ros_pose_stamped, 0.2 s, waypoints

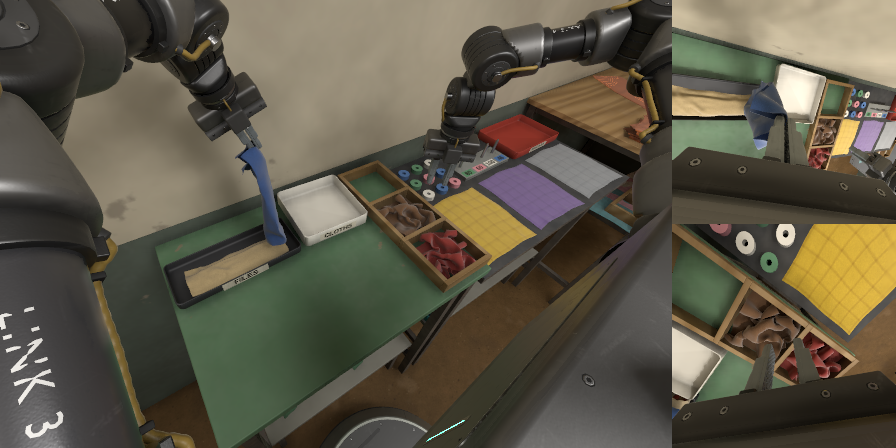R 467 -401 147, 0 0 -100, -71 -71 0, 26. L 658 -16 281, 12 -37 -92, -11 -93 36, 3. Base. Camera 161 175 615, 52 -43 -74, -60 -80 5
right_pose: {position: {x: 0.4672, y: -0.4011, z: 0.1469}, orientation: {x: -0.924, y: 0.382, z: -0.002, w: 0.002}}
right_gripper: {position: 0.0261}
left_pose: {position: {x: 0.6578, y: -0.0164, z: 0.2807}, orientation: {x: 0.979, y: -0.045, z: 0.069, w: 0.187}}
left_gripper: {position: 0.0027}
base: {forward: 0.0000, left: 0.0000, turn_left: 0.000}

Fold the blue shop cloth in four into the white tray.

right_pose: {position: {x: 0.4667, y: -0.4012, z: 0.1463}, orientation: {x: -0.924, y: 0.382, z: -0.002, w: 0.002}}
left_pose: {position: {x: 0.6557, y: -0.0524, z: 0.2507}, orientation: {x: 0.975, y: -0.042, z: 0.068, w: 0.208}}
left_gripper: {position: 0.0053}
base: {forward: -0.0006, left: 0.0000, turn_left: 0.000}
